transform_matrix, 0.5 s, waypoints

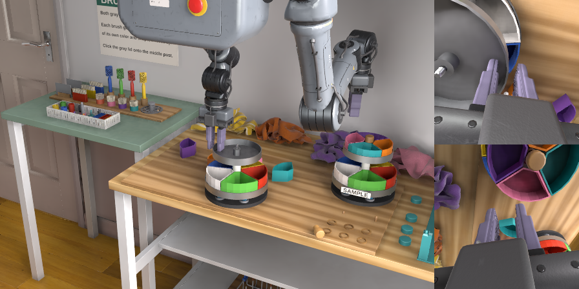R 470 -276 259, 0 0 -100, -92 -40 0, 24. L 240 74 157, -1 0 -100, -1 100 0, 24. Base. Camera -1079 -630 830, 81 43 -41, 47 -88 1
right matrix: 0.402 -0.916 -0.002 0.470 -0.916 -0.402 0.001 -0.276 -0.002 0.001 -1.000 0.259; gripper: 0.024
left matrix: -1.000 -0.006 -0.007 0.240 -0.006 1.000 -0.004 0.074 0.007 -0.004 -1.000 0.157; gripper: 0.024
base: 0.000 0.000 0.000

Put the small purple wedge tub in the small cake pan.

right matrix: 0.402 -0.916 -0.002 0.470 -0.916 -0.402 0.002 -0.276 -0.002 0.001 -1.000 0.259
left matrix: -0.993 -0.115 -0.007 0.246 -0.115 0.993 -0.007 0.082 0.007 -0.006 -1.000 0.198
